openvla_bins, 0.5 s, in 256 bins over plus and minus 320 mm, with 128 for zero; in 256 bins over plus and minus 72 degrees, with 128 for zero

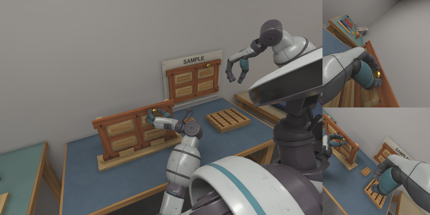R 382 -146 936, 9 86 50, -63 -33 70, 20, tips 21 38 154, 34 78 155, 9 78 155. L -35 26 1029, -37 -44 82, 93 -25 29, 26, tips 21 -34 153, 34 -80 154, 9 -81 155. Base. Camera 1610, -9 -86 -50

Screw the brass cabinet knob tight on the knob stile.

128 128 128 128 128 128 43 128 128 128 128 128 128 128 128 128 127 128 129 116 114 154 19 128 125 127 128 130 128 128 129 127 128 128 128
